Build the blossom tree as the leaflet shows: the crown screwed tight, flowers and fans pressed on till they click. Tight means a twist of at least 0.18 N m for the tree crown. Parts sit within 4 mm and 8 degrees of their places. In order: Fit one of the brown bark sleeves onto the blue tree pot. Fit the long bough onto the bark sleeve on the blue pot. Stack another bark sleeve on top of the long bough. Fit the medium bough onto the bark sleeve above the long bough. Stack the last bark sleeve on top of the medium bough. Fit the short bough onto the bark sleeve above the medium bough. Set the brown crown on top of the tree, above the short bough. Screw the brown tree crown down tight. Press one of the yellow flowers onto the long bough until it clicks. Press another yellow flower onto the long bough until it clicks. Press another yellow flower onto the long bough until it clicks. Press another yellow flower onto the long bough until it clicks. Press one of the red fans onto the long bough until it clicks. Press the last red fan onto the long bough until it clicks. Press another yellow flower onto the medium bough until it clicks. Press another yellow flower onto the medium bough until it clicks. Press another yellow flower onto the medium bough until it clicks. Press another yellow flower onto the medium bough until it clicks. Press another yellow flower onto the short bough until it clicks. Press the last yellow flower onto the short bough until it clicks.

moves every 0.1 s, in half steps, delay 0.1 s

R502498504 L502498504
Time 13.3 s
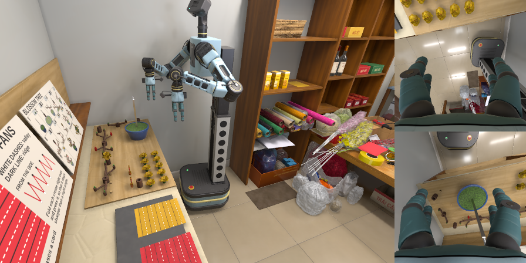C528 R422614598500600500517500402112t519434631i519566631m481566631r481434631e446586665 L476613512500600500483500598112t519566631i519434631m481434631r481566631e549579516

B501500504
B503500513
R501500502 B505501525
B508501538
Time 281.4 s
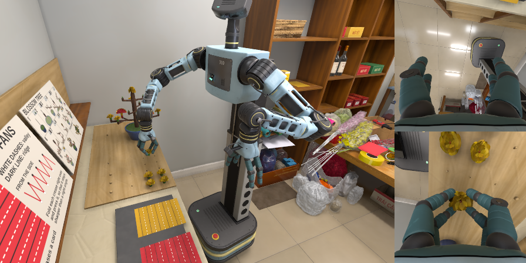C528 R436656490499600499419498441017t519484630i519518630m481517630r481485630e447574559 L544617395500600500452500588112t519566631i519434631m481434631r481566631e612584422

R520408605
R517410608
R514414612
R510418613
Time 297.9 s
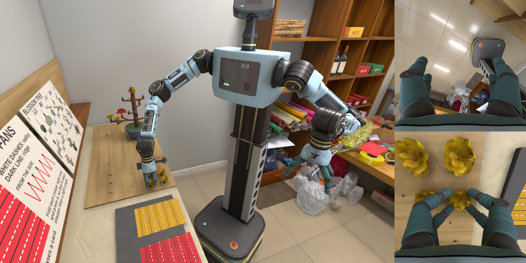C528 R444678449500600500536500407026t519479631i519521631m481520631r481479631e454581512 L598617387500600500425500566112t519566631i519434631m481434631r481566631e653584435

Rt500505500i500495500m500494500
R501500502t500501500i500499500m500498500r500501500
Rt499505498i500492497m500492497r500507497
Rt499509496i500486494m500485493r500514494
Rt500512495i500482492m500481491r500519492
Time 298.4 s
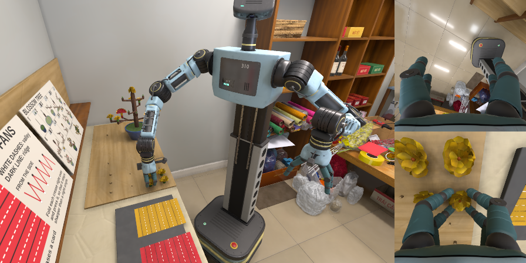C528 R445679449500600500536500407020t519482631i519518631m481517632r481481631e454582512 L598617387500600500425500566112t519566631i519434631m481434631r481566631e653584435

Ri500483493m500482492
Rr500517493
hold
R501490502
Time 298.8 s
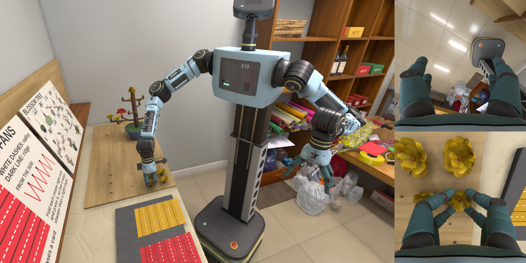C528 R445679449500600500536500407017t519483630i519516630m481515631r481483630e454582512 L598617387500600500425500566112t519566631i519434631m481434631r481566631e653584435

R501476502
R496452511
R485430526
R473414549500498500500
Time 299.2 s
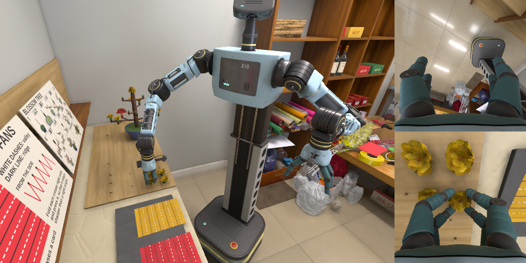C528 R444674449499600500536500407017t519483630i519516630m481515631r481483630e453580514 L598617387500600500425500566112t519566631i519434631m481434631r481566631e653584435

R461406570500494500500
R450408590
R444412601501492497500
R439418605501492497500
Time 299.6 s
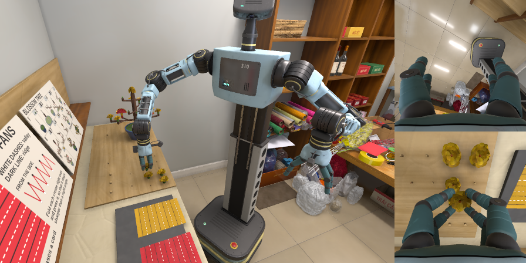C528 R438659460499600500538500408016t519483630i519516630m481515631r481483630e447572527 L598617387500600500425500566112t519566631i519434631m481434631r481566631e653584435

R439422610502492499500e495434598
R437424611502492499500
R438428612502490499500
R437430615501490497500
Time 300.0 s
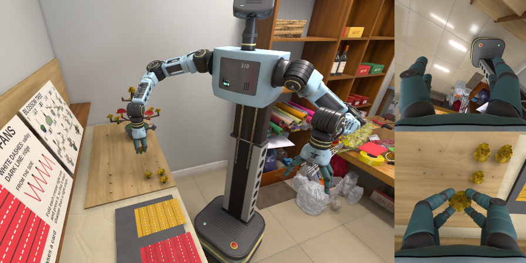C528 R428646478499600500543500410016t519483630i519516630m481515631r481483630e445561544 L598617387500600500425500566112t519566631i519434631m481434631r481566631e653584435

R437432615502490499500
R435434616502490499500
R435436616500490500500
R436440618500490500500
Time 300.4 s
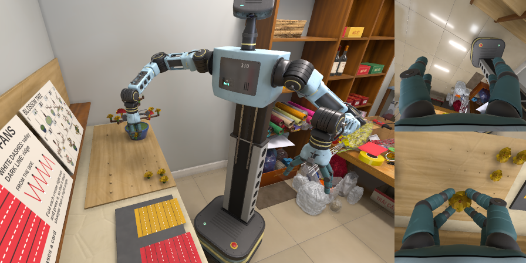C528 R417635497500600500548500412016t519483630i519516630m481515631r481483630e449552559 L598617387500600500425500566112t519566631i519434631m481434631r481566631e653584435

R436440618500492500500
R437444619502492499500
R437444619502492499500
R437448619502492499500
